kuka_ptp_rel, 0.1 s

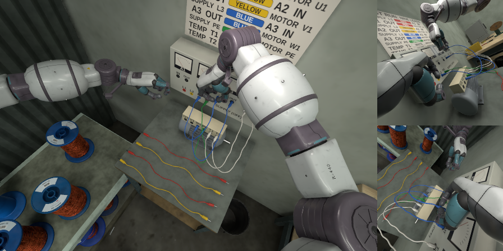R joints 111 23 -81 77 90 -85 -39, 799 -23 346, 14 -41 -90, 3 91 -41, 0, tips 24 44 133, 27 70 135, 9 55 83. L joints 86 60 -79 90 -17 33 88, 783 207 247, 32 -59 -74, -32 67 -67, 7, tips 24 -39 133, 26 -78 135, 8 -55 93. Torso joints 505. Base. Camera 336 -116 879, 49 20 -85, 49 -87 8

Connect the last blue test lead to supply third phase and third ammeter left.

R: PTP_REL {A1 -0.40, A2 -0.08, A3 -0.80, A4 -0.69, A5 -0.06, A6 1.01, A7 -0.66}
L: PTP_REL {A1 1.89, A2 1.86, A3 -3.22, A4 2.83, A5 -2.10, A6 -4.16, A7 3.97}
L: GRIP(7.2)
